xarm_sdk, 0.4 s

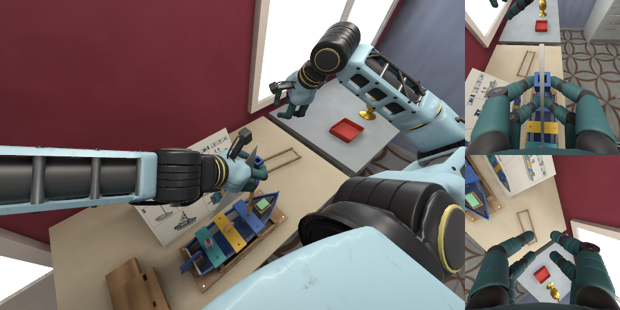R 401 -450 429, 44 -14 -89, 83 -32 46, 23, tips 19 -20 131, 19 19 131, -19 19 131, -19 -19 131. L 295 -238 402, 7 -76 -65, -100 -7 -2, 15, tips 19 15 129, 19 -16 130, -19 -6 131, -19 6 130. Base. Camera 115 -49 757, 52 -38 -76, -59 -81 0
right.set_servo_cartesian([400.7, -449.9, 429.5, 152.4, -1.8, 69.6])
right.set_gripper_position(174)
right.move_thumb(18.8, -19.6, 131.2)
right.move_index(18.6, 19.5, 131.0)
right.move_middle(-18.6, 19.4, 130.7)
right.move_ring(-18.6, -18.5, 130.8)
left.set_servo_cartesian([294.7, -238.2, 401.9, -177.9, -49.7, -87.4])
left.set_gripper_position(115)
left.move_thumb(18.9, 15.4, 129.4)
left.move_index(18.6, -16.0, 130.4)
left.move_middle(-18.6, -5.9, 130.5)
left.move_ring(-18.6, 6.4, 130.0)
base.move(0.0, 0.0, 0.0)

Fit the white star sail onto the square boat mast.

right.set_servo_cartesian([400.8, -449.8, 429.2, 152.4, -1.7, 69.6])
right.move_thumb(18.8, -20.4, 130.4)
right.move_index(18.6, 19.3, 131.1)
right.move_middle(-18.6, 20.1, 131.0)
right.move_ring(-18.6, -19.4, 130.2)
left.set_servo_cartesian([293.6, -238.0, 366.4, -179.1, -49.7, -87.0])
left.set_gripper_position(2)
left.move_thumb(18.6, -7.0, 118.7)
left.move_index(18.6, 19.9, 108.8)
left.move_middle(-18.6, 29.2, 104.5)
left.move_ring(-18.6, -26.5, 105.6)
